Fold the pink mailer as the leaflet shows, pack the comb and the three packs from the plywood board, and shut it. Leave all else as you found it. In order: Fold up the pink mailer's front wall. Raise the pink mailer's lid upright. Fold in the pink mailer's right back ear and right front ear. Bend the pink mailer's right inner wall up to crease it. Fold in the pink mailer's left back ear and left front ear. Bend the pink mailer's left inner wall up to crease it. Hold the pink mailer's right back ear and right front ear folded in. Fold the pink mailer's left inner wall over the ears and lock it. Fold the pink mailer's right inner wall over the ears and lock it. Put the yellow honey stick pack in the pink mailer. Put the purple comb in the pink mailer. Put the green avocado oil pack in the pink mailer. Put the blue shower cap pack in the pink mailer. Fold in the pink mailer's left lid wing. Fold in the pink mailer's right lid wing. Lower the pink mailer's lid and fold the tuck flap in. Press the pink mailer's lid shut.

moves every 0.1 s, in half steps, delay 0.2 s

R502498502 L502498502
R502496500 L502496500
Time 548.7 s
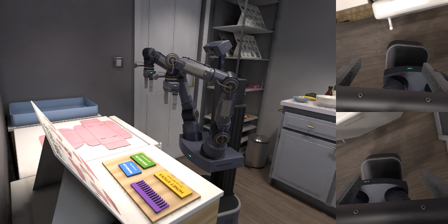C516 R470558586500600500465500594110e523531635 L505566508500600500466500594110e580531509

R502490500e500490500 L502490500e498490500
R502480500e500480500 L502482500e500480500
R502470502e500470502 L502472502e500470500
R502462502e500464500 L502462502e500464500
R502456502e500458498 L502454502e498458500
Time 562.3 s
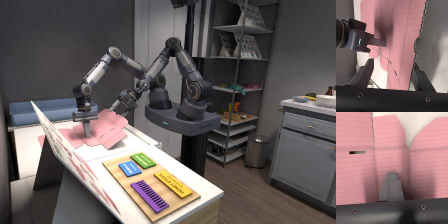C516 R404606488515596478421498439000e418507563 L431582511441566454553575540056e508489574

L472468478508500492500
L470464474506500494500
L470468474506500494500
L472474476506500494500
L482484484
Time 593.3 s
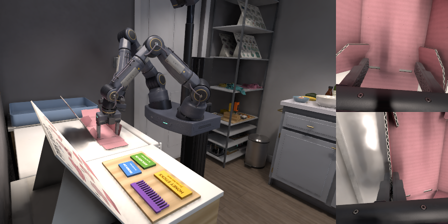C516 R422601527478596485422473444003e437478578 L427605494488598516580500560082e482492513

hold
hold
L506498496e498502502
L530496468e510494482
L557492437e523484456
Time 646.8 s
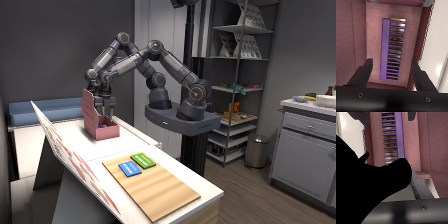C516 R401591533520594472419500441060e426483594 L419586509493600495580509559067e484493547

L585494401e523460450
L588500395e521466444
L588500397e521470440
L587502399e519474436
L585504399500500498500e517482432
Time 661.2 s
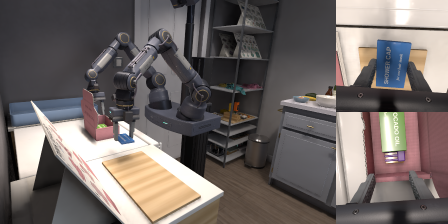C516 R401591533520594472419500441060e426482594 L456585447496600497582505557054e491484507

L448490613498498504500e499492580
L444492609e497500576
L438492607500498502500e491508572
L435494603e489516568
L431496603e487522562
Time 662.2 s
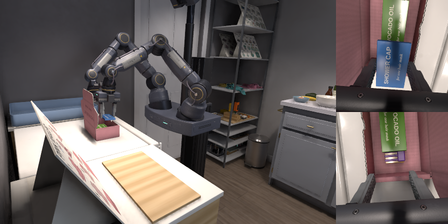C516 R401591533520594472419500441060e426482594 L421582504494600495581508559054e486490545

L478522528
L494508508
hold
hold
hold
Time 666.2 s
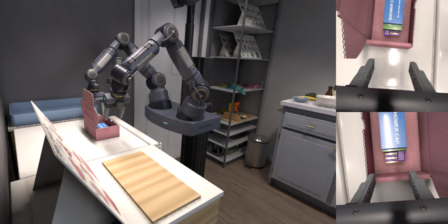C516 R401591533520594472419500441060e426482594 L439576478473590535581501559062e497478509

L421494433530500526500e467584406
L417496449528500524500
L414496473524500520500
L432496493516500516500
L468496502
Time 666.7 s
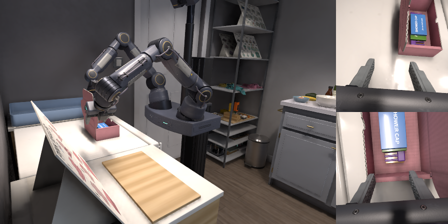C516 R401591533520594472419500441060e426482594 L421575460457570558581502558062e492496483

hold
hold
hold
hold
L500500502
L498500504
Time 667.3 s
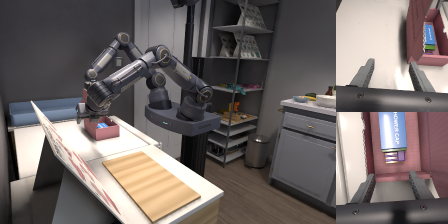C516 R401591533520594472419500441060e426482594 L415575460454564561581503559062e489504478

hold
hold
hold
R502508500 L482500524502500498500
R502510500 L471500546504500496500
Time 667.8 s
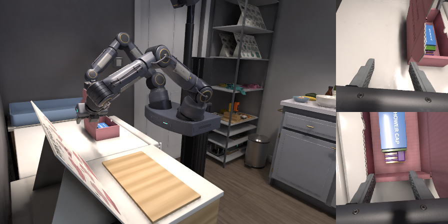C516 R401591533520594472419500441060e426482594 L414575460454564561581503559062e489504478

R502510502 L495500546
L528500530e508470520
L540498523
L534500529
L527500538
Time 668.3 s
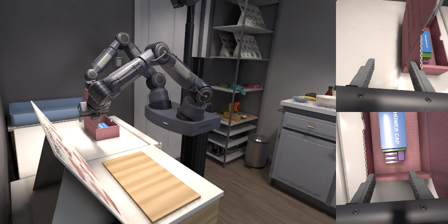C516 R401591533520594472419500441060e426482594 L415575469454564562581501559061e488501482

L517498546
L503498550
L493498550
L485498544
L479500540
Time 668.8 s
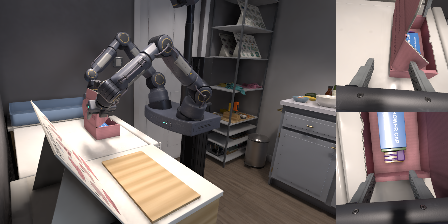C516 R401591533520594472419500441060e426483594 L419575479455564562581501559062e492493487

L477500536e484502522
L476498534
L486498520
hold
hold
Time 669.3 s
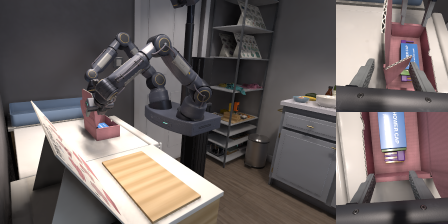C516 R401591533520594472419500441060e426483594 L413575489455564562581501558062e489492493

hold
hold
hold
L502498498
hold
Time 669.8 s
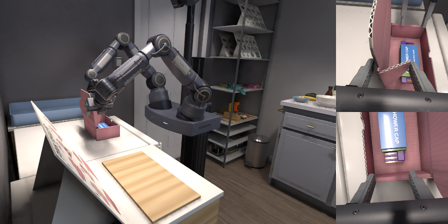C516 R401591533520594472419500441060e426483594 L413575489455564562581501559062e489492493

hold
hold
L500500500500502500460
L500500500500504500460
L498500498500504500460
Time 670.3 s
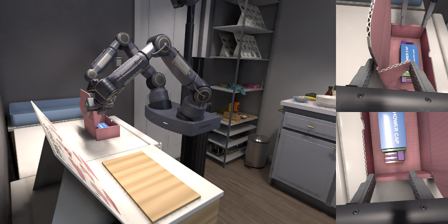C516 R401591533520594472419500441060e426483594 L413575489455564562581500558062e489492493

L498498498500506500500
L498498498500508500500
R502502504 L498498498498506502460
R492468516498500500500 L500500498500504500466
R477430536496502498500 L502500500500502500500
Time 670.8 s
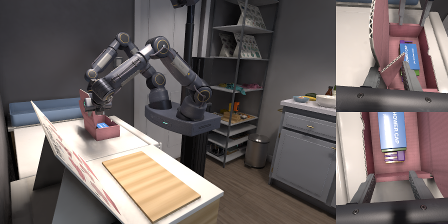C516 R401591533520594472419500441060e426483594 L412575488459564564585501553022e488494492

R453424561488502492500
R437446573480500486500 L504502502
R417470541472500480500
R408482489468500478500
R405492455468500476500
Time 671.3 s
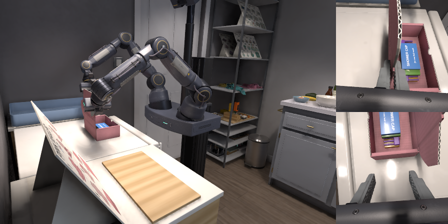C516 R387576545528587460419499442060e425483606 L412575488459564565585501553006e487494491

R413494439468500476500
R435498427472500480500
R459498425476500484500
R483498450
R496500482494502498500
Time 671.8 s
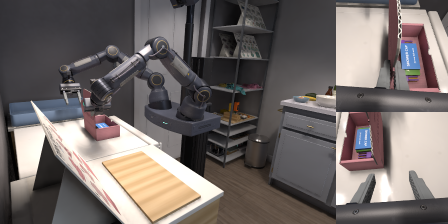C516 R367575532543568441419500441060e408503602 L412575488460564565585500553006e488494491

R502498496
R504498500500500500500
R504498498
hold
R506500496
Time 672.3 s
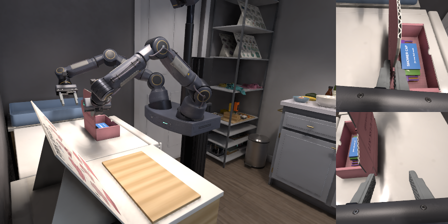C516 R366575528544564438419499442060e405509599 L412575488459564565585501553006e488494491

R522498476498500502500
R539496461e512478484
R544496481498498502500
R538498517
R536500529
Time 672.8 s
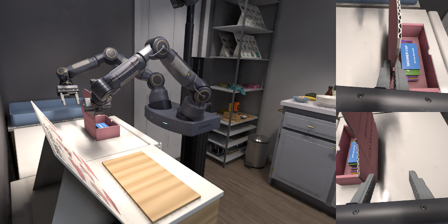C516 R371575522544564437419498441060e407507597 L412575488459564565585501553006e488494491

R540500523
R546500511
R548500501
R550500487
R546498477
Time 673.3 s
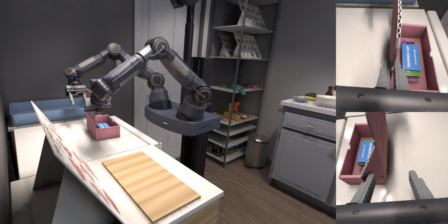C516 R382575528544564437419497441060e412498604 L413575488460564566586500551006e487495491

R540498469
R531498466
R527498466
R526498468
R516498480
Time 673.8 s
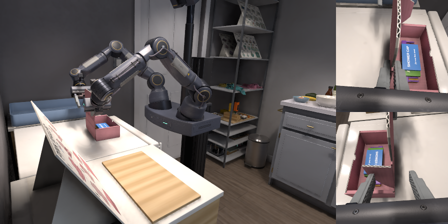C516 R391575520544564437419498441060e414495602 L412575488459564565585501553006e488495491

hold
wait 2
R502500500500500500460
R502500498500498500460
R500498498500494502460
R498498498500494502500
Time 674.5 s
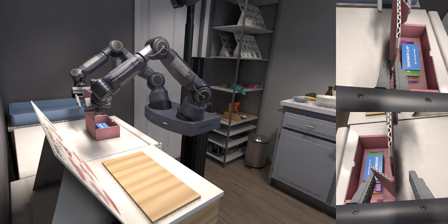C516 R393575518545564437420498440060e414495600 L412575488459564565585501552006e488495491

R496498496500494500460
R498498496500494500468
R498498498
R502498500500498502500 L504502504498500502500
R508500506494500510500 L510502508492498510500
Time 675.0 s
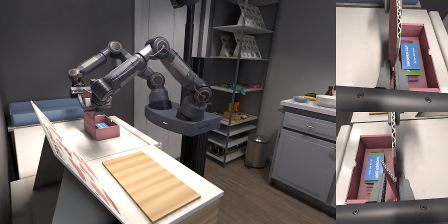C516 R392575517548564440423498436020e413497599 L412575488459564565585501553006e488494491

R514500510486500520500 L516500512484498520500
R516502512482500524500 L518502514480498524500
R514502510482500524500 L516502514480500524500
R514504510484500524500 L514504512482500524500e522476508
R514504508484500522500 L514504510484502522500
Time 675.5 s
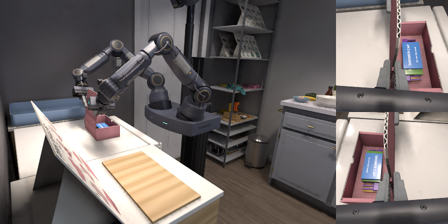C516 R394575519539564434425481437006e416493605 L415576490449564557583519553006e494487493

R510502506490500514500 L510502508490502512500
hold
L502500500498500500500
hold
hold
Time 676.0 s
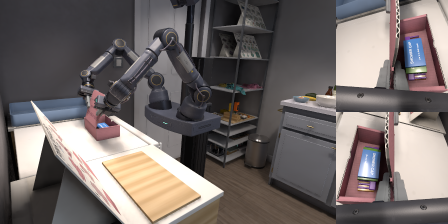C516 R396576520531562428428466439006e418491610 L417576491441562552580534550006e497484493

L502500500500500500540
L502500500500500500540
L502500500500500500540
L504500500498500500540
L502498500498500500540
R504500500 L502498502500500502537
hold
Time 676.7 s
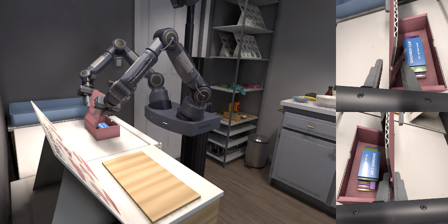C516 R396576520531562428428466439006e418491610 L417576491441563551580534550046e497484494

L502498500500500500500
hold
hold
L506500502
L522506508
